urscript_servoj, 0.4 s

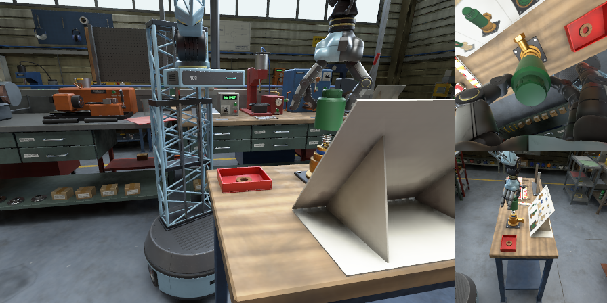R joints 30 52 53 98 -50 57 -170, 751 74 233, 0 -1 -100, -84 -54 0, 64, tips 0 -45 171, 30 95 177, 0 42 173, -30 95 176. Torso joints 673. Camera 1103 -518 287, -78 55 -29, 57 82 0
servoj([0.5157, 0.9066, 0.9312, 1.7080, -0.8647, 0.9912, -2.9654])
rq_move(147)
set_thumb([0.000, -0.045, 0.171])
set_index([0.030, 0.095, 0.177])
set_middle([0.000, 0.042, 0.173])
set_ring([-0.030, 0.095, 0.176])
set_torso([0.673])

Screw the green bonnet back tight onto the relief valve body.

servoj([0.4960, 0.9584, 0.9006, 1.7104, -0.9170, 0.9507, -2.9326])
rq_move(172)
set_thumb([0.000, -0.023, 0.166])
set_index([0.030, 0.094, 0.177])
set_middle([0.000, 0.010, 0.164])
